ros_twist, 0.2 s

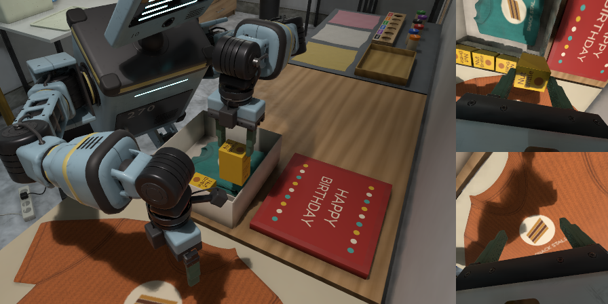R 656 -220 121, -1 0 -100, 100 -1 -1, 100. L 536 3 208, 0 0 -100, 91 42 0, 60. Base. Camera 1011 -360 683, -63 45 -64, 59 81 0

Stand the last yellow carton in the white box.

right_twist: {linear: {x: 0.000, y: 0.000, z: 0.000}, angular: {x: 0.00, y: 0.00, z: 0.00}}
right_gripper: {position: 0.100}
left_twist: {linear: {x: 0.009, y: -0.080, z: -0.013}, angular: {x: 0.00, y: 0.00, z: -0.03}}
left_gripper: {position: 0.057}
cmd_vel: {linear: {x: 0.000, y: 0.000}, angular: {z: 0.00}}
